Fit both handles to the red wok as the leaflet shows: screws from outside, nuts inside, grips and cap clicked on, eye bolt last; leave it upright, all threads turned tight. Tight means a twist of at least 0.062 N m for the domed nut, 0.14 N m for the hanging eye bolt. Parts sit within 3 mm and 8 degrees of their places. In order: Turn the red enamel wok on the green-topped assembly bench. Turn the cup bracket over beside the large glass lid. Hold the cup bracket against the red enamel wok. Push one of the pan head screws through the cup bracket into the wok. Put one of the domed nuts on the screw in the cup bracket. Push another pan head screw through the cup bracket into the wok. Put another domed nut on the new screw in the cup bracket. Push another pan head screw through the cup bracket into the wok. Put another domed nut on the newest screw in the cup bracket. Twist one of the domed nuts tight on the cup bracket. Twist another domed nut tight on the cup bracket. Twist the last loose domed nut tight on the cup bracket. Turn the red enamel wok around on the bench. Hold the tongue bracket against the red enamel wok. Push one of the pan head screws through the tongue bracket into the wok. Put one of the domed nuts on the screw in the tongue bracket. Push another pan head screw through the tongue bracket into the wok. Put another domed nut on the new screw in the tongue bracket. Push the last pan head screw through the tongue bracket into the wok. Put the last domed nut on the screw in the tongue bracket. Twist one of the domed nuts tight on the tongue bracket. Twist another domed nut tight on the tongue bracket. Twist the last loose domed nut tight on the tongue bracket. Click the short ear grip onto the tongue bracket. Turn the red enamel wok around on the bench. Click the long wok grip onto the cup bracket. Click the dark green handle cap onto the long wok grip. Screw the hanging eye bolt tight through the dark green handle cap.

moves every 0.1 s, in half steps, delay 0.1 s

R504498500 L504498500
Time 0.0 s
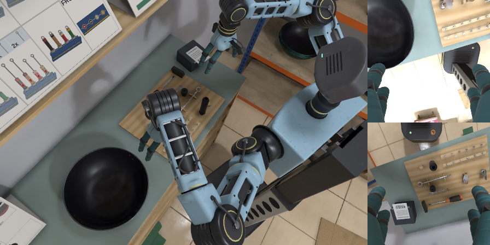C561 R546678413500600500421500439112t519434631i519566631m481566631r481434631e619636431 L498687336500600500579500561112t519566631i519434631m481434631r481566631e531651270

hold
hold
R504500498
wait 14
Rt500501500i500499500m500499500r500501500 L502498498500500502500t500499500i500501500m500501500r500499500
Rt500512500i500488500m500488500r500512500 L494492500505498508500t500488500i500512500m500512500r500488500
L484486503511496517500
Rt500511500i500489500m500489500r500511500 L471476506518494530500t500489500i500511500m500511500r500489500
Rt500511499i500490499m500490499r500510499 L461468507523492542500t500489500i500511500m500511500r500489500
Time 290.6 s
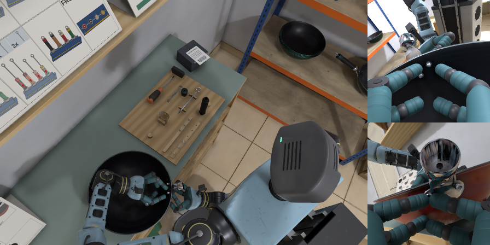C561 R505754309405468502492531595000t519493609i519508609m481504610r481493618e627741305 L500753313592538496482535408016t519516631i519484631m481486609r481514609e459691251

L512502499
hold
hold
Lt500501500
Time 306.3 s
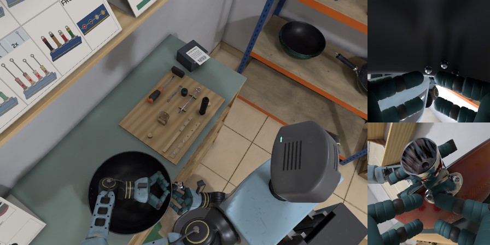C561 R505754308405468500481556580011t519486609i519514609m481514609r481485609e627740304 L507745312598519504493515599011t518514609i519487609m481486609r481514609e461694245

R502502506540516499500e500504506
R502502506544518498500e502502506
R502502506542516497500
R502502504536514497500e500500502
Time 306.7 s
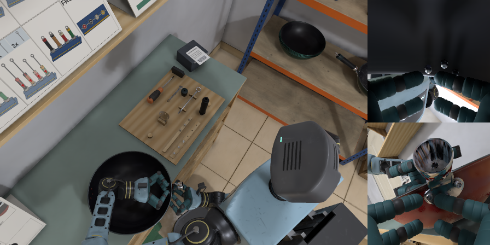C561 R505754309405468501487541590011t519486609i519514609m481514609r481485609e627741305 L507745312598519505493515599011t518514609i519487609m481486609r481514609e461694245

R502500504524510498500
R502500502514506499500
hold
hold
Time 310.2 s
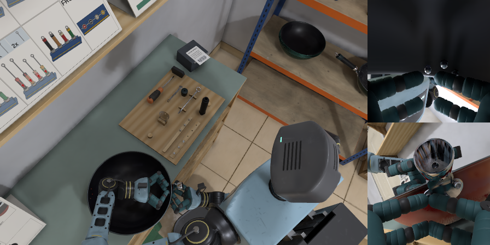C561 R505754309405468501488540591000t519493609i519507609m481504606r481495606e627741305 L507745312598519505493515599011t518514609i519487609m481486609r481514609e461694245

hold
hold
R504498500496498500500
hold
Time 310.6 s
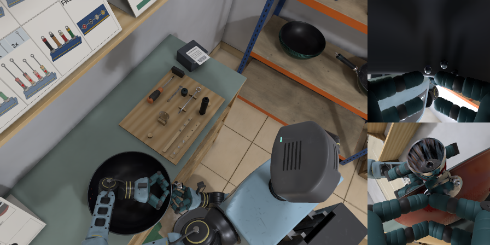C561 R505754308405468501485548586000t519493609i519508609m481504606r481495606e627741305 L507745312598519504493515599011t518514609i519487609m481486609r481514609e461694245

hold
hold
R502498498492496501500
R502498496486494501500e496498496
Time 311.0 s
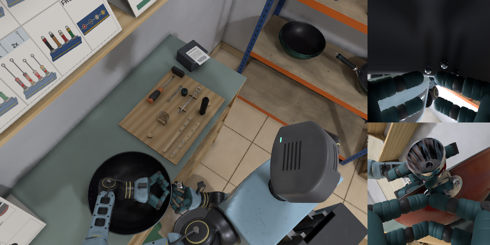C561 R505754308405468501485549586000t519493609i519508609m481504606r481495606e627741305 L507745312598519505493515599011t518514609i519487609m481486609r481514609e461694245

R502498496480492502500
R502496496478490502500e497496492
Rt500518482i500476470
hold
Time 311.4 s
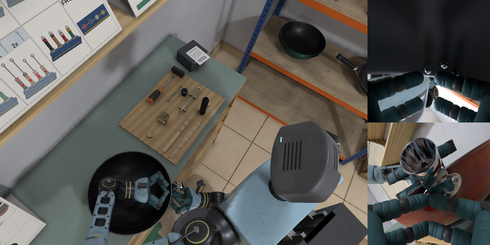C561 R505754308406467501481556581000t519493609i519508609m481504606r481495606e627741305 L507745312598519504493515599011t518514609i519487609m481486609r481514609e461694245

R502498498496498500500
hold
hold
hold
Rt500510492i500485486m500488489r500512489
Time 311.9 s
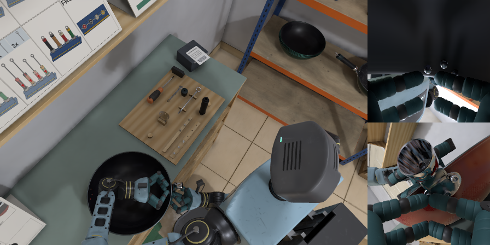C561 R505754308405467500479559578000t519493609i519508609m481504606r481495606e627741304 L507745312598519504493515599011t518514609i519487609m481486609r481514609e461694245

Rt500500501i500500499m500499500r500499500
Rt500498500i500502500m500502500r500498500
Rt500495500i500505500m500504500r500496500
Rt500493500i500507500m500507500r500495500
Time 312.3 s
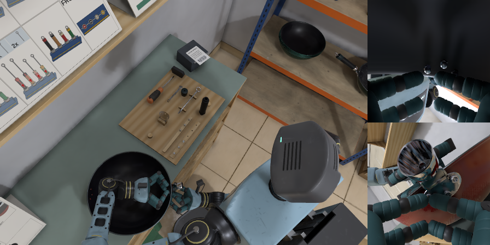C561 R505754308406467500479559578000t519492609i519508609m481506608r481493607e627741304 L507745312598519505493515599011t518514609i519487609m481486609r481514609e461694245

R504500500t500495500i500505500m500506501r500495501
Rm500505501r500496501
Rm500503501r500497501
Rm500502501r500498501
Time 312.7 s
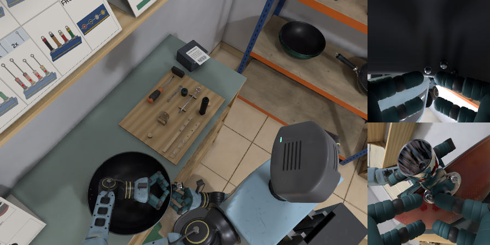C561 R505754308405467500479559578012t519486609i519514609m481513608r481487608e627741304 L507745312598519505493515599011t518514609i519487609m481486609r481514609e461694245

hold
R502500502508504501500
R502500504522510500500e500502504
R502502504534514499500
R502502506542518497500e500502506
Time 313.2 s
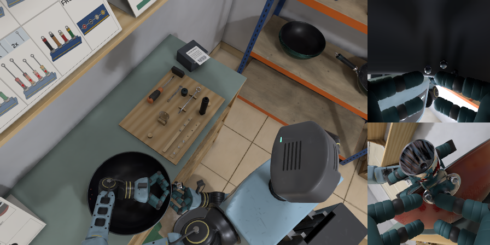C561 R505754308405467500482554582012t519486609i519514609m481514609r481486609e627741304 L507745312598519504493515599011t518514609i519487609m481486609r481514609e461694245

R502502506544518498500
R501502508546518498500e498500504
R502502506538516497500e498502502
R502502504524510498500
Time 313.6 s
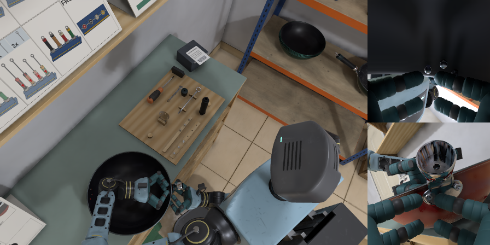C561 R505754309405468502491533594012t519486609i519514609m481514609r481486609e627741305 L507745312598519504493515599011t518514609i519487609m481486609r481514609e461694245

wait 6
R502498498
hold
hold
R500498500t500505500i500495500m500495500r500505500
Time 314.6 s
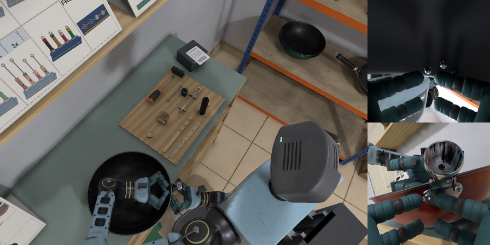C561 R505755310405469503494526596012t519486609i519514609m481514609r481486609e627741305 L507745312598519504493515599011t518514609i519487609m481486609r481514609e461694245

R498498500
Rt500505500i500495500
Rt500505500i500495500m500495500r500505500
Rt500501500i500495500m500495500r500505500
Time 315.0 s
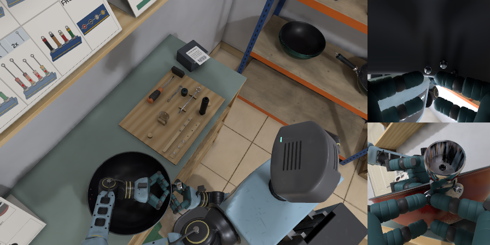C561 R504754310405469503494526596003t519490609i519510609m481509609r481490609e627741305 L507745312598519504493515599011t518514609i519487609m481486609r481514609e461694245

Rt500499500i500501500
Rt500503498i500496497m500496497r500504497
Rt500505497i500495496m500496496
Rm500495496r500504496
Ri500494496m500495496r500505496
Rt500505497i500493495
Ri500492495m500494496r500506496
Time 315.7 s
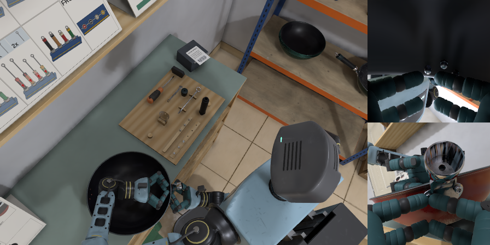C561 R504754309405469503494526596000t519492609i519508609m481506608r481494608e627741305 L507745312598519505493515599011t518514609i519487609m481486609r481514609e461694245

hold
Rt500506496i500491494m500493495r500507495
R502498498496498502500t500507495i500490492m500493494r500507494
R502498496486494501500
R502498494476490502500i500489491m500492493r500508493
R502496494468486501500e500500500
R502496494472488502500t500508494i500488491m500491493r500509493
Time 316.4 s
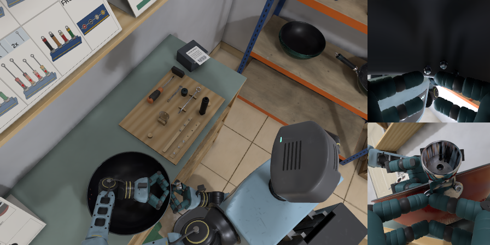C561 R504754309405469502492531595000t519492609i519508609m481505608r481495607e627741306 L507745312598519504493515599011t518514609i519487609m481486609r481514609e461694245

Ri500487489m500490492
R502498498t500509493r500510492
hold
Rt500509492i500486488m500489491r500511491
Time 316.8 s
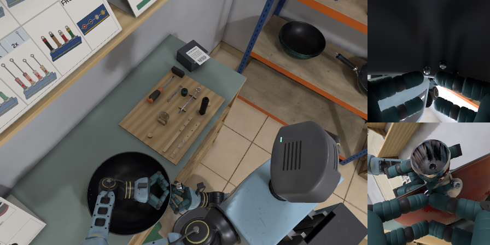C561 R504754308405468501487543590000t519493609i519508609m481505608r481495607e627741305 L507745312598519504493515599011t518514609i519487609m481486609r481514609e461694245

hold
R502498500498500502500t500510492i500485487m500488490r500512490
R502498498488496501500
R504498496478492502500t500511491i500484486m500487489r500513489e500500500
R504496494470488502500e500498498
R504496494468486501500t500511490i500483484m500486487r500514488
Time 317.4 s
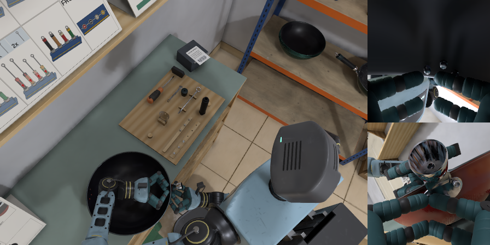C561 R504754308405468501486545588000t519493609i519508609m481505608r481495607e627741305 L507745312598519505493515599011t518514609i519487609m481486609r481514609e461694245

R502496496476490502500
R502498498486494501500t500512490i500482483r500514487
Rt500512489i500482482m500485486r500515486
hold
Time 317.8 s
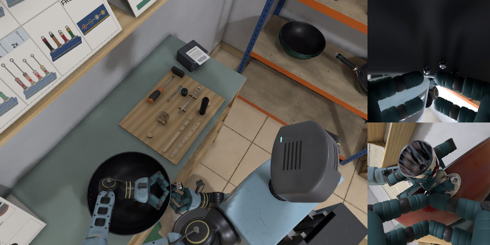C561 R504753308406467500480559578000t519493609i519508609m481505607r481495607e627741306 L507745312598519504493515599011t518514609i519487609m481486609r481514609e461694245

Rt500513488i500481481m500484484r500516485
hold
Rt500507495i500489491m500491493r500509493
Rt500499500i500500499m500500501r500499500
Rt500498500i500502500m500502500r500498500
Rt500495500i500505500m500504500r500496500
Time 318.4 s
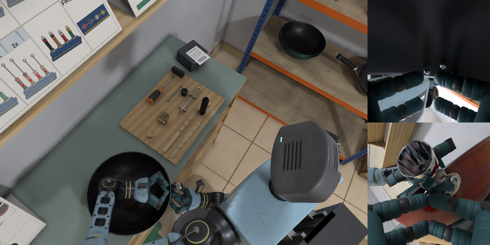C561 R504753308405467500480559578000t519493609i519508609m481506608r481495608e627741306 L507745312598519504493515599011t518514609i519487609m481486609r481514609e461694245

Rt500494500i500507500m500506499r500494500
Ri500505500m500506500
Rr500495501
Rm500503501
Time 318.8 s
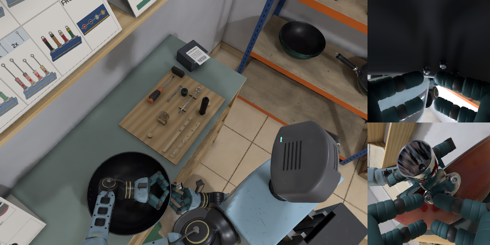C561 R504754308405467500480559578010t519487609i519513609m481511608r481489608e627741306 L507745312598519505493515599011t518514609i519487609m481486609r481514609e461694245

hold
hold
hold
hold
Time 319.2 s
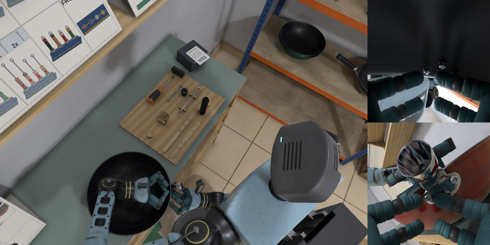C561 R504754308405467500480559578012t519486609i519514609m481514609r481486609e627741306 L507745312598519505493515599011t518514609i519487609m481486609r481514609e461694245

hold
hold
hold
hold
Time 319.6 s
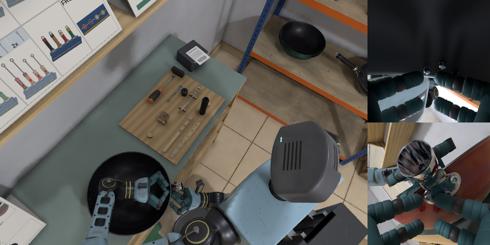C561 R504754308405467500480559578012t519486609i519514609m481514609r481486609e627741306 L507745312598519504493515599011t518514609i519487609m481486609r481514609e461694245

hold
hold
hold
hold
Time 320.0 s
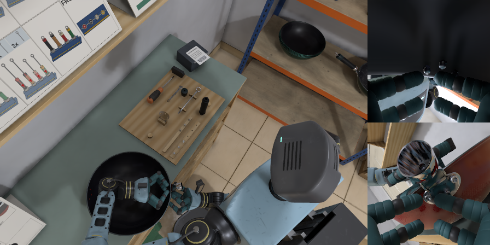C561 R504754308405467500480559578012t519486609i519514609m481514609r481486609e627741306 L507745312598519504493515599011t518514609i519487609m481486609r481514609e461694245

hold
hold
hold
hold
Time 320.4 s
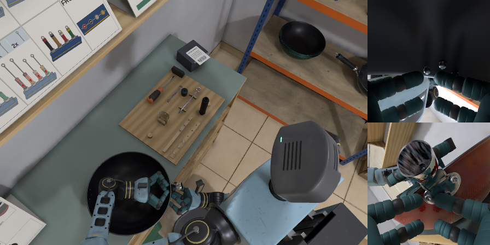C561 R504754308405467500480559578012t519486609i519514609m481514609r481486609e627741306 L507745312598519504493515599011t518514609i519487609m481486609r481514609e461694245

hold
hold
hold
hold
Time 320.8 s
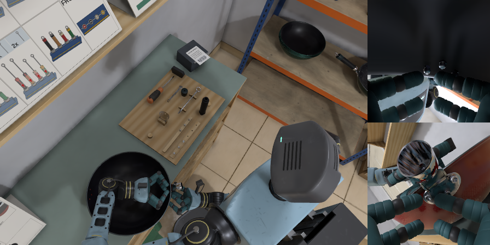C561 R504754308405467500480559578012t519486609i519514609m481514609r481486609e627741306 L507745312598519504493515599011t518514609i519487609m481486609r481514609e461694245

hold
R502498500502500500500
R502500502514506499500
R502502504528512498500
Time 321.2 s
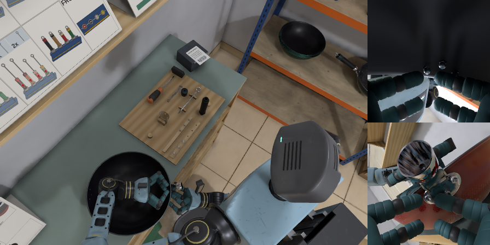C561 R504753308405467500480559578012t519486609i519514609m481514609r481486609e627741306 L507745312598519504493515599011t518514609i519487609m481486609r481514609e461694245

R502502504540516499500e498500496
R502502506544518498500e500502504
R502502506546518498500
R502502506544518498500e500500500
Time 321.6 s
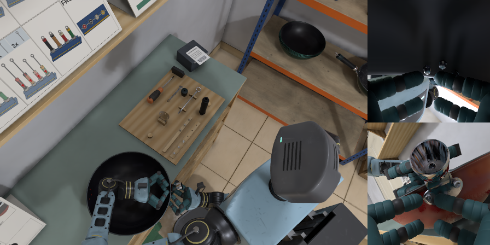C561 R504754309405468502488541590012t519486609i519514609m481514609r481486609e627741305 L507745312598519504493515599011t518514609i519487609m481486609r481514609e461694245

R502502504532512499500
hold
hold
hold
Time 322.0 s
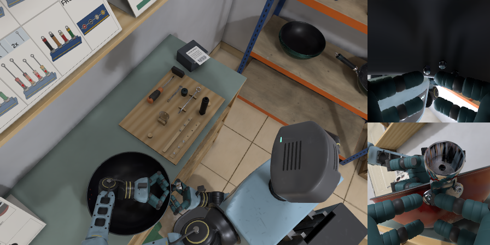C561 R504754309405469502494526596012t519486609i519514609m481514609r481486609e626741305 L507745312598519504493515599011t518514609i519487609m481486609r481514609e461694245

R504498500
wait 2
Rt500505500i500495500m500495500r500505500
R502500500
Rt500505500i500495500m500495500
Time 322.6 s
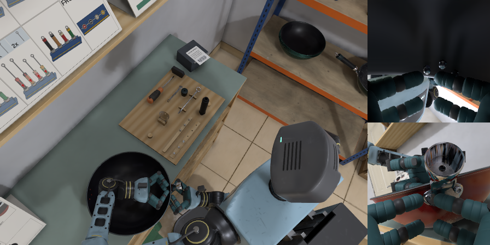C561 R504754309405469502494525597010t519487609i519513609m481513609r481487609e627741305 L507745312598519505493515599011t518514609i519487609m481486609r481514609e461694245

Rt500505500i500495500m500495500r500505500
Rt500505500i500495500m500495500r500505500
Rt500500499i500495500
Rt500505495i500492493m500493494r500507494
Rt500512488i500483482m500484483r500516484
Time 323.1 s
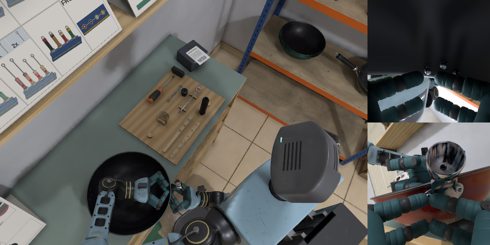C561 R504754309405469502494525597000t519493610i519508610m481507609r481493609e627741305 L507745312598519505493515599011t518514609i519487609m481486609r481514609e461694245

Rt500517481i500478470m500478472r500521472
Rt500518481i500477470r500521474
R504500498i500476469m500479475
Rm500479476r500521477
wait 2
R504498496490496501500
R504498496482492503500
R504498496482492503500e498498498
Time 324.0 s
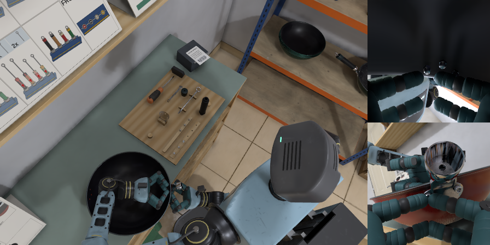C561 R504754309405469502494526596000t519492609i519507610m481504606r481496606e627741305 L507745312598519504493515599011t518514609i519487609m481486609r481514609e461694245

hold
R502498498494498500500
hold
hold
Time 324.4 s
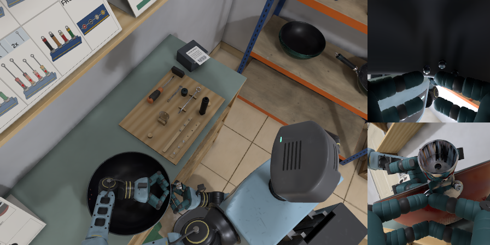C561 R504754309405468502490534594000t519492609i519507609m481504606r481496606e626741305 L507745312598519504493515599011t518514609i519487609m481486609r481514609e461694245

hold
R502498498490496501500
R502498496480492502500
R502498496480492502500
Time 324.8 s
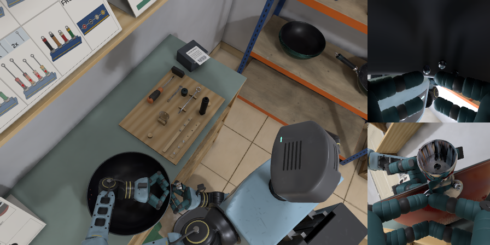C561 R504754309405469502490536593000t519492609i519507609m481504606r481496606e627741305 L507745312598519504493515599011t518514609i519487609m481486609r481514609e461694245

hold
hold
hold
hold
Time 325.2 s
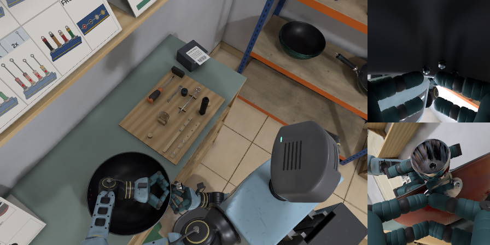C561 R504754308405468501487543589000t519492609i519507609m481504606r481496606e627741306 L507745312598519504493515599011t518514609i519487609m481486609r481514609e461694245

R502498498490496501500
R504498496480492500500e500500498
R504498496480492500500
hold
hold
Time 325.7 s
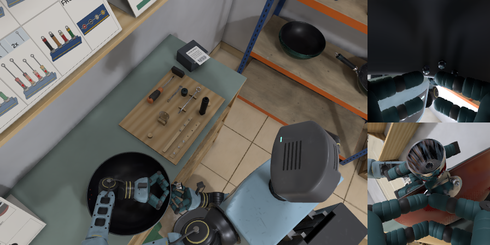C561 R504754308405468501484550585000t519492609i519507609m481504606r481496606e627741305 L507745312598519504493515599011t518514609i519487609m481486609r481514609e461694245

hold
hold
R502498498488494501500t500518482i500476468
R502498498480492502500e498500500
R502498498480492502500
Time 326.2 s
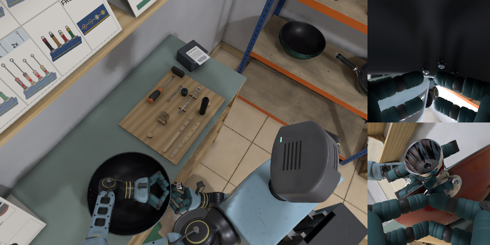C561 R504754308405468501483551584000t519492609i519507609m481504606r481496606e627741306 L507745312598519505493515599011t518514609i519487609m481486609r481514609e461694245

R502498498
hold
hold
hold
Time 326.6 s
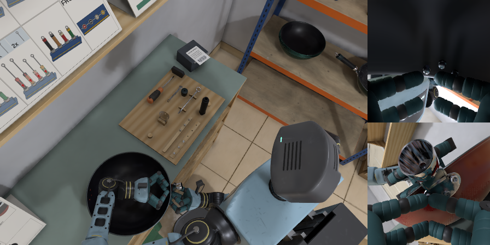C561 R504754308405467500480559578000t519492609i519507609m481504606r481496606e627741305 L507745312598519504493515599011t518514609i519487609m481486609r481514609e461694245

Rt500510492i500485485m500487489r500512489
Rt500499500i500499500m500500501r500499500
Rt500498500i500502500m500502500r500498500
Rt500495500i500505500m500504499r500496499
Rt500494500i500508500m500507499r500494500
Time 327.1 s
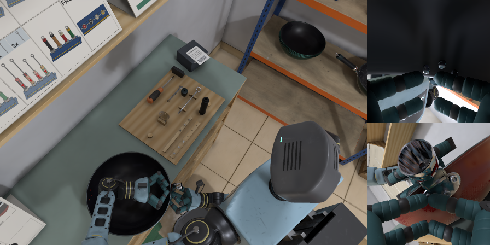C561 R504754308405467500480559578000t519492609i519507610m481505608r481494607e627741305 L507745312598519504493515599011t518514609i519487609m481486609r481514609e461694245

Rm500506501r500494501
Rm500505502r500495502
Rm500503502
Rm500502501r500498501
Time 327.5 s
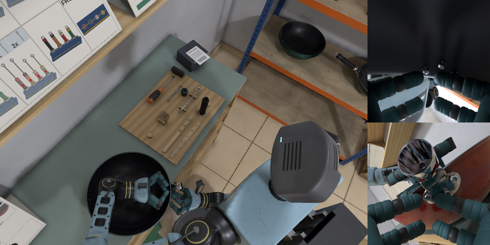C561 R504754308405467500480559578012t519486609i519514609m481512608r481488608e627741305 L507745312598519505493515599011t518514609i519487609m481486609r481514609e461694245

hold
R504500500 L496500502478488500500
R508500499e501496492 L483500507438464499500
R514504501502500500500e505494488 L477502512402444494500
R520506502508502501500e509492487 L478506518382430490500
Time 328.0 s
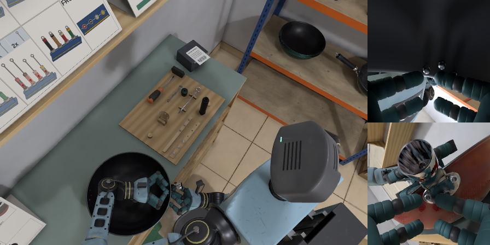C561 R505754308405467500480559578013t519486609i519515609m481514609r481486609e627741305 L506745312598519508487525596011t518514609i519487609m481486609r481514609e461693244

R521506508526506500500e509496493 L484510523375426486500
R518506520550510502500e506500500 L490512523373428486500
R512504531572516502500e501504508 L492516521371430485500
R507504541588520503500 L495518518371436485500
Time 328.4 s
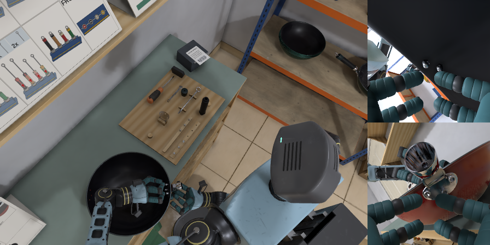C561 R507755309405467499482550585013t519486609i519515609m481514609r481486609e628740304 L503747316591527530461578549011t518514609i519487609m481486609r481514609e463689237

R503502542596524504500 L495518514369438485500
R502502544600524506500 L495518512369442481500
R502500544602524508500 L495518508367444477500
R502500544602524510500e492510521 L496516504368448471500
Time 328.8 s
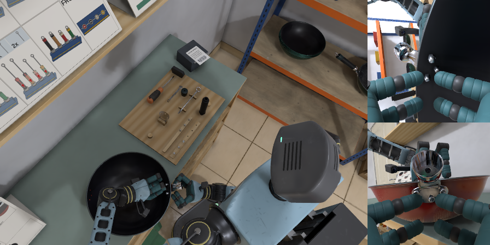C561 R508755314406467494491509599013t519486609i519515609m481514609r481486609e628741306 L502750318584542535463591481011t518514609i519487609m481486609r481514609e464686235

R503502540592522509500 L498514500368446469500
R501502534576518508500 L498512496368444469500
R502500524554512506500 L500510494384448475500
L501504492411460483500
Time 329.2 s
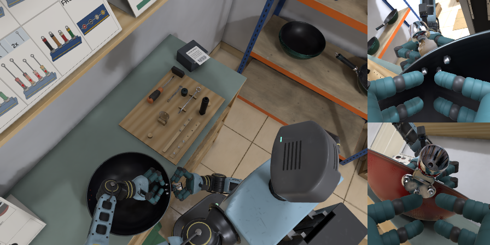C561 R508756321406467488505451587013t519486609i519515609m481514609r481486609e627743309 L500753319582552524495547412011t518514609i519487609m481486609r481514609e462688239

L502500494439472491500
R502500500504502500500 L502498496454478494500
L502500496460482497500
L502500498462484497500e495494512
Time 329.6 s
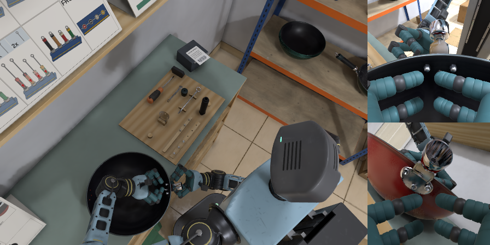C561 R508756323407467486509440580013t519486609i519515609m481514609r481486609e626743310 L500754318583554517516506402011t518514609i519487609m481486609r481514609e461688241

L504498498462484497500e490480521
L504498498468486497500e488466525
L502498498478490498500
hold
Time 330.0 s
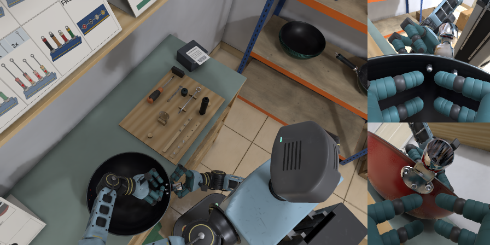C561 R508756323406468486509440580013t519486609i519515609m481514609r481486609e626743309 L500754317582555513524487404011t518514609i519487609m481486609r481514609e460686244

hold
hold
hold
R500498500
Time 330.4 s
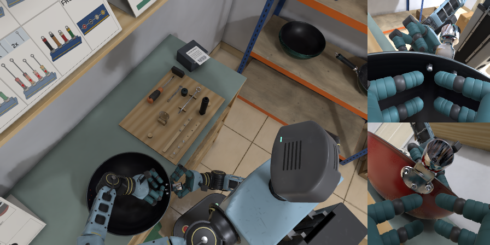C561 R508756323406468486509440580013t519486609i519515609m481514609r481486609e626743309 L500754317582555512527480406011t518514609i519487609m481486609r481514609e460684245

R496496498
R490494497
R484490495500498500500
R482490495
R482490495
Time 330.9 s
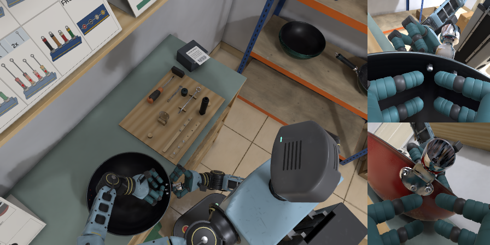C561 R506755323406468486509440580013t519486609i519515609m481514609r481486609e625743309 L500754317582555512527480406011t518514609i519487609m481486609r481514609e460684245

R484492495
R488492497e491504509
R492494497e495504512
R496496498
